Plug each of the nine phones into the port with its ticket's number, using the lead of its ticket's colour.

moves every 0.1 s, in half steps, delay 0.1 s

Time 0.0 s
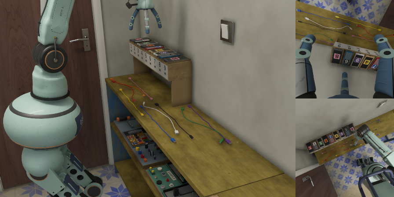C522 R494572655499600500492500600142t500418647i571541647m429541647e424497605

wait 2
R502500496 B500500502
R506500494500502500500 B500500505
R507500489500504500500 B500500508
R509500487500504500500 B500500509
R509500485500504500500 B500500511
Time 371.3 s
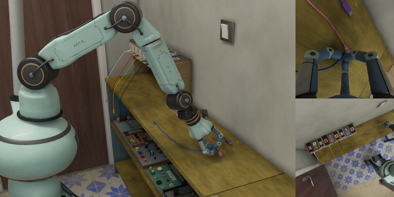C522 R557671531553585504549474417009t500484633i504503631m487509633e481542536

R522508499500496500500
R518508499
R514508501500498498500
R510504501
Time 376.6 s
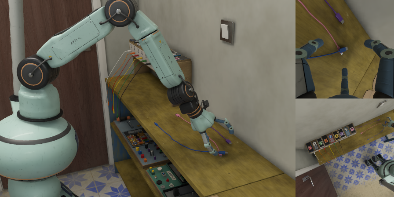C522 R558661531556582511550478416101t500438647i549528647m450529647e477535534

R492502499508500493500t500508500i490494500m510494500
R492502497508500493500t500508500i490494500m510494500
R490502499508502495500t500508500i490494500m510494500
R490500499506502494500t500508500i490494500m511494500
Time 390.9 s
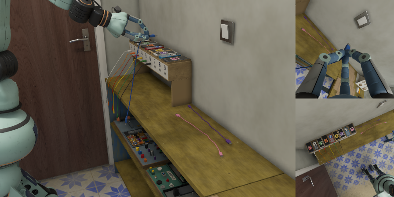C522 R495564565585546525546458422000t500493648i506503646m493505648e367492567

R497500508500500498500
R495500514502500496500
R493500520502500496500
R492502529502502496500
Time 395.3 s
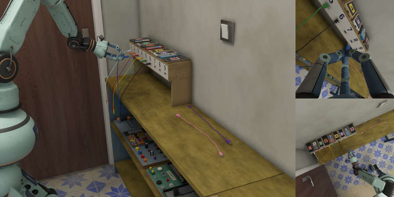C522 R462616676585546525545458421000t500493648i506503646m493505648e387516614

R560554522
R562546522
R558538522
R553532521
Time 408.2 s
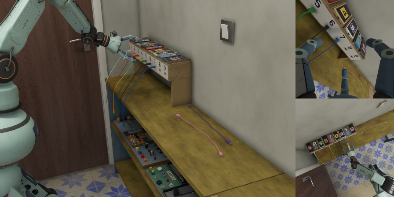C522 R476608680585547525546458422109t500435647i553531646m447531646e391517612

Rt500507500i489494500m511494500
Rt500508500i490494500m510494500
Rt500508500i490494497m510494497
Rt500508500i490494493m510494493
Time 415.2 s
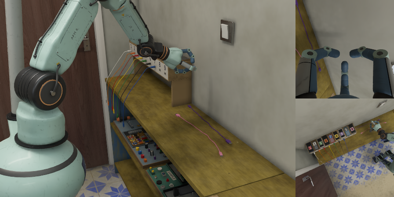C522 R545610602579551534560427467027t500478633i518511633m481511633e458514534

R513520483472476494500
R513522483474476494500
R511522481474476494500
R511520483473476492500
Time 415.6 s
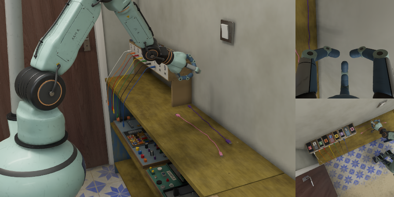C522 R547615599575554537561421494027t500478633i518511633m481511633e461515533

R513518483473476492500
R511520483474474494500
R511520483474476494500
R511520483474476494500
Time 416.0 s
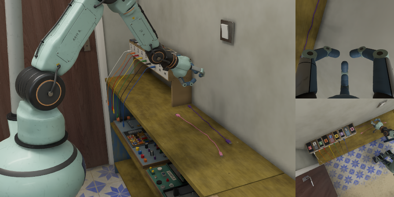C522 R549619595571558540555419521027t500478633i518511633m481511633e464516531

R513520483474476494500
R513522481474476496500
R515524479476480502500
R517524479481484509500
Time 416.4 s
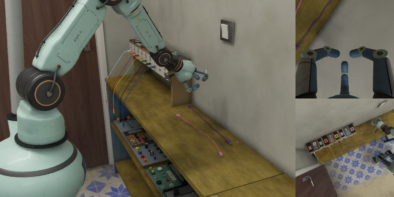C522 R552624591566564540546424546027t500478633i518511633m481511633e467517529

R518528477483490517500
R520532475483494523500
R520532473486496527500
R520532473486496529500
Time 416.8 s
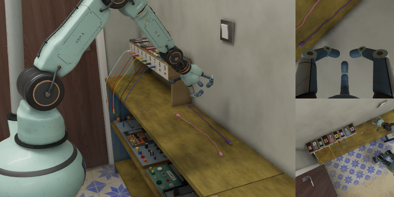C522 R555631586553577536551437558027t500478633i518511633m481511633e472521528

R520532473484494527500
R518528477483488521500
R517526477481482513500
R515524481478478507500
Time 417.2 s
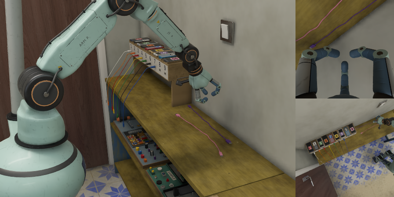C522 R559637580536589529557454569027t500478633i518511633m481511633e478527528

R513522483478474501500
R511520485478472499500
R511520485478472499500
R513520485478472499500
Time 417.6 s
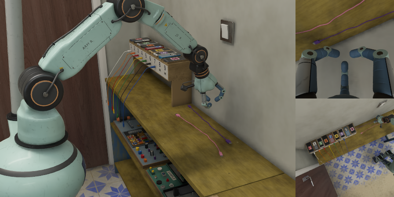C522 R561642576529593521542468585027t500478633i518511633m481511633e482532529

R513520485476472500500
R511518485476472500500
R511520485476472500500
R511520485476472500500
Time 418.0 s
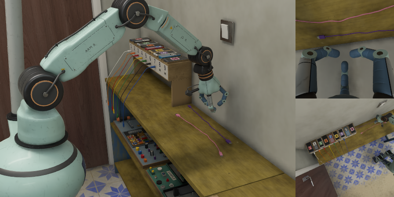C522 R564647572526596510522484596027t500478633i518511633m481511633e485538531

R511522485476472500500
R511520485474474502500
R511520487474474502500
R511520487474474502500
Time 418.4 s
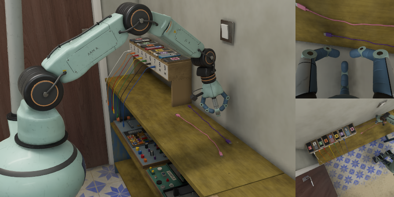C522 R566651569524597497502502600027t500478633i518511633m481511633e487545533

R511520485474474502500
R511520485474474502500
R509522485474474502500
R511522487472476502500
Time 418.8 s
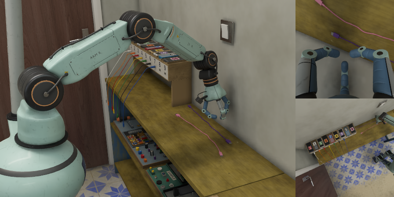C522 R569655565524596484481521596027t500478633i518511633m481511633e489552537

R511522487472476502500
R511522485472476502500
R509520485472478502500
R509520487474480502500
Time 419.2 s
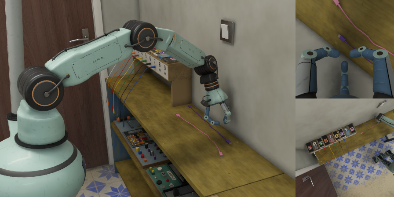C522 R571660561527591469464539585027t500478633i518511633m481511633e490561540

R509518489476482502500
R507514491480486501500
R504510494486492501500
R502506496492494501500
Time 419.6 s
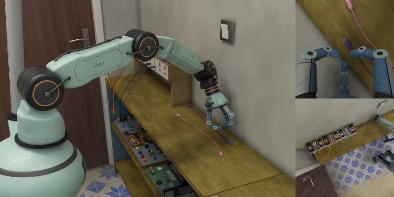C522 R573663559530586458454551572027t500478633i518511633m481511633e491568542

hold
hold
hold
hold
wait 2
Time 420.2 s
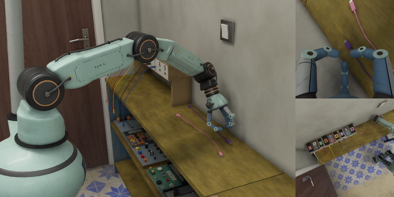C522 R573664559530585456452553570027t500478633i518511633m481511633e491569543

hold
R500504498
R502510494500502500500
R505518488
R507522482500502500500
R507528478500504500500
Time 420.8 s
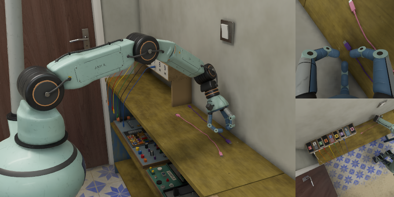C522 R573667557530585456453553570027t500478633i518511633m481511633e492571542

R507530478500504500500
R507526484
R505522488500502500500
R503516492
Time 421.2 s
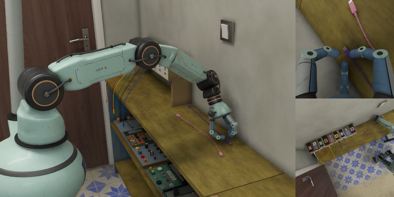C522 R575672553529585455454553571027t500478633i518511633m481511633e493575540

R502512496
R500508498
R500506498
R500502500
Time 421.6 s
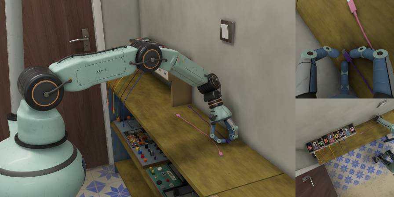C522 R575675552528585455455553572027t500478633i518511633m481511633e494577540

hold
hold
hold
R500502500
R500504500
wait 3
Rt500504500i496498500m505498500
hold
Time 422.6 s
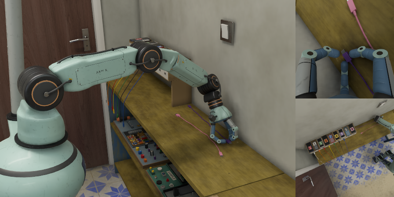C522 R575675552528585455455553572026t500479633i518510632m482510633e493577540

Rt500504499i496498500m505498500
Rt500504499i495498500m505498500
Rt500504500i500501500m500501500
Rt500504501m500501500
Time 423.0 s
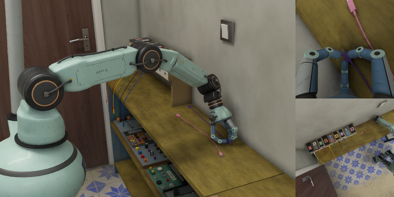C522 R575675552528585455455553572016t500484632i515507633m486507633e494577540

Rt500504500
Rt500505500
Rt500505500
Rt500505500
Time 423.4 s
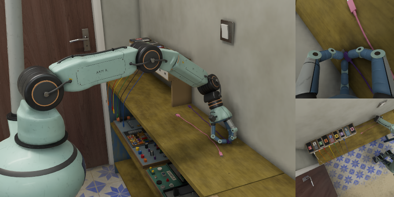C522 R575675552528585455455553572013t500490633i515508633m486508633e494577540

Rt500505500
Rt500501499i497500499m503499499
Rt500501497i494498497m506497496
hold
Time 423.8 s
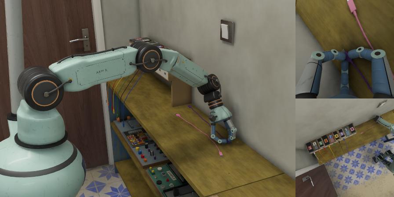C522 R575675552528585455455553572010t500494632i515508632m486508633e494577540

Rt500501499i495498497m505498497
R502502500
hold
hold
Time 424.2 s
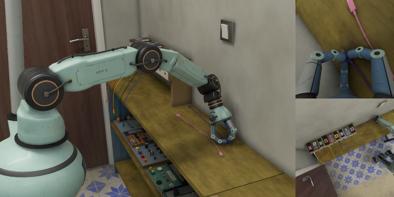C522 R575675552528585455455553572009t500495630i515506632m487506632e494578540

R500502498
Ri495500498
hold
hold
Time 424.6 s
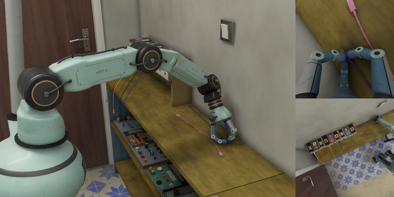C522 R575675552528585455455553572008t500495630i515506632m487506632e494577540

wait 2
R500498500
R500492500
R498478498500498500500
R494468496500496500500
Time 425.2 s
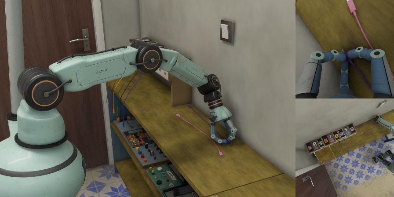C522 R575674552528585455455553572009t500495630i515507632m487506632e493575540

R483464491500492500500
R473464486500486500500
R464460478500480500500
R458462475500476500500
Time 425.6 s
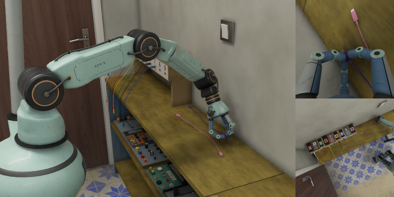C522 R571666549532585458449553568009t500495630i515507632m487506632e491558538

R454466473500474500500
R452472473498472500500
R454484473498468502500
R454494473500466502500
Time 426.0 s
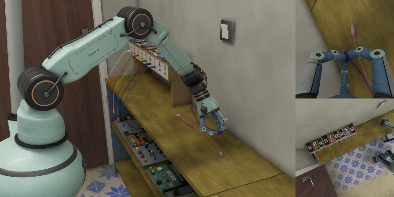C522 R561659544541584465436554555009t500495630i515507632m487506632e485540533

R456500475500466502500
R460502477500468500500
R465504480500470500500
R467504480498472502500
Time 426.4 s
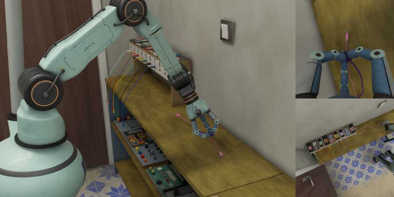C522 R552659539548585477424553538009t500495630i515507632m487506632e481532529

R471504482498476502500
R475502484500478500500
R477504485500480500500
R481504487500480500500
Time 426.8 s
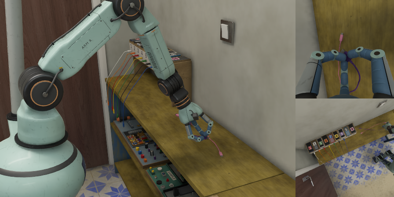C522 R546660535551585485418553523009t500495630i515507632m487506632e480528526

R489510489500484500500
R501516490500488500500
R517524491
R530528492
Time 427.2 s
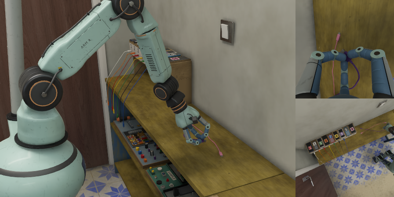C522 R545663533552585491416553514009t500495630i515507632m487506632e482529524

R534530494
R532528496
R524522496
R516514497
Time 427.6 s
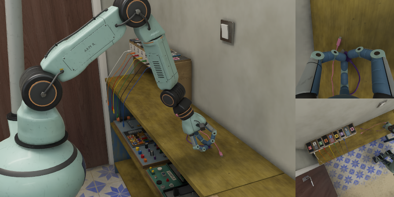C522 R552669532552585491416553515009t500495630i515507632m487506632e487536524

R508506499
hold
R500500500
hold
R500500500500498500500
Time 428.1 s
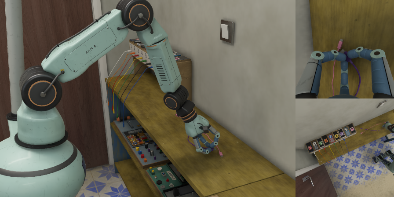C522 R553670532552585491416553514009t500495630i515507632m487506632e488537523

R506500500
R514502497500496500500
R524504494500494500500
R532506494500490500500
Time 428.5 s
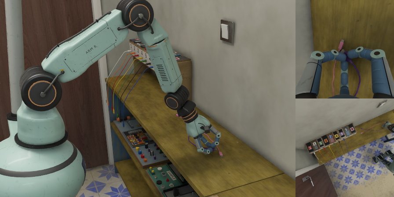C522 R555670531552585492416553512009t500495630i515507632m487506632e489538522

R534508494500490500500
R530508496
R522508497500498500500
R516508499i495499497
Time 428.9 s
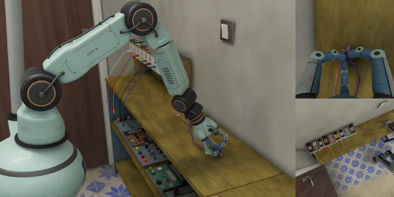C522 R562672530552585495415553508009t500495630i515507632m487506632e491541520

R510506501500498498500
R506504500
hold
R502500500
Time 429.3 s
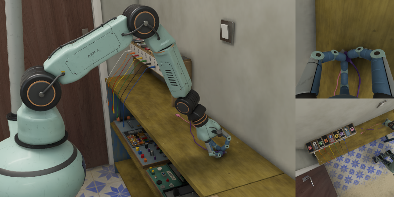C522 R564673530553585495416553507009t500495630i515507632m487506632e492542520

hold
hold
Ri496499498m503499498
Ri499500499m501500499
Rt500499500i501501500m499501500
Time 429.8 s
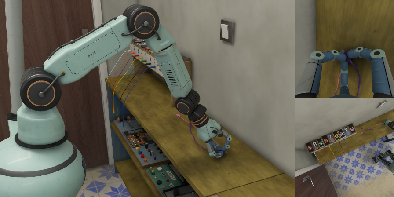C522 R564673530553585495416553507009t500495630i515507632m487506632e492543520

Rt500496500i503502500m497502500
Rt500494500i505503500m495503500
Rt500486501i507505500m492505500
Rt500488502i503503501m496503501
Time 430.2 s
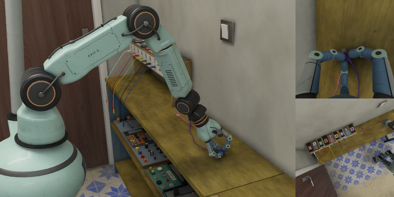C522 R564673530553585495416553507018t500490631i519509632m483508632e492543520

Rt500491502i499501501m499502501
hold
hold
hold
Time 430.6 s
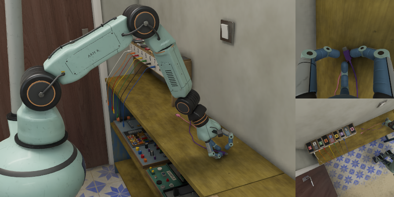C522 R564673530553585495416553507028t500478633i519510633m480511633e492542520

Ri499502500
hold
R498496500
R496492502
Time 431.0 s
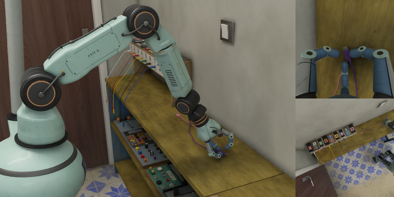C522 R564673530553585495416553507028t500478633i518511632m480511633e492542520

R494480502
R492468501i501500500
R490458501i501499500
R490456501
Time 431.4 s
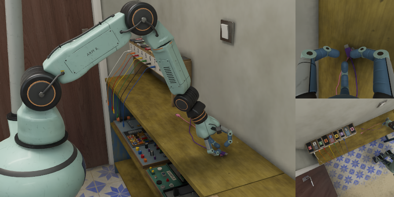C522 R562668530553585495416553507028t500478633i518512633m480511633e489537520

R492464503
R494476500
R498488500
R500494500
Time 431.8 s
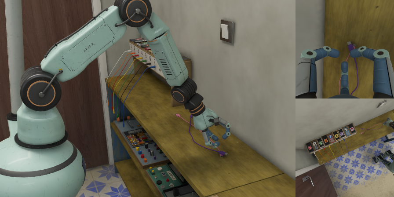C522 R561661531553585495416553507028t500478633i519511633m480511633e486532519

hold
hold
hold
Rt500493506i506504506m494503506
Rt500480512i522513514m478512514
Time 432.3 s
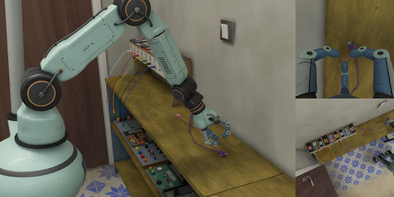C522 R561661531553585495416553507031t500476634i520512634m479512634e486532519

Rt500458515i537521515m464521515
Rt500454508i543525507m458525507
Rt500464501i528516501m472517501
Rt500480497i516510497m483510497
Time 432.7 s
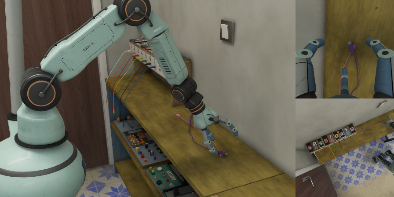C522 R561661531553585495416553507132t500427649i564537648m436537649e486532519

hold
hold
hold
Rt500506501i495497500m505497500
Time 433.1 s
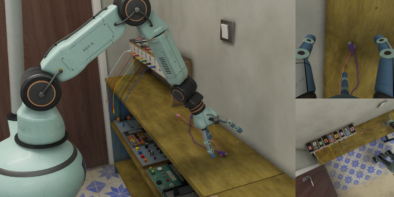C522 R561661531553585495416553507142t500418646i570541647m429541647e486532519

R498500500t500514500i490494500m510494500
R496500500498502498500t500512500i490494500m510494500
R496500502498502496500t500508499i491494499m509495499
R494502502498502496500t500505500i491494500m509495500
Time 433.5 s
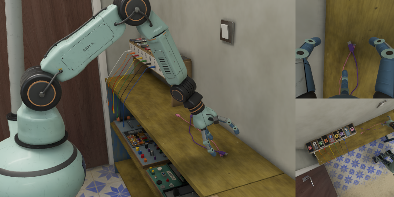C522 R560661531554584494417555507120t500432647i558534647m441534647e486532520

R492502503496504496500t500505500i490494500m509494500
R490500503496504494500t500506500i489494500m510494500
R490500505495502492500t500507500i490494500m510494500
R490500503496502494500t500508500i490494500m510495500
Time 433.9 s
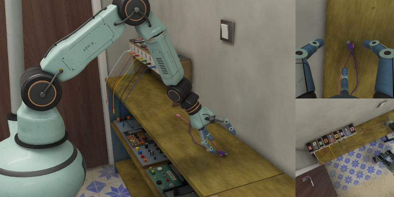C522 R559661531558581490419558507096t500439647i546526647m453527647e485532522

R490502503496504494500t500508500i490494500m510494500
R492502503497502492500t500508500i490494500m510494500
R492502505497502492500t500508500i490494500m510494500
R490500503498502494500t500508500i489494500m511494500
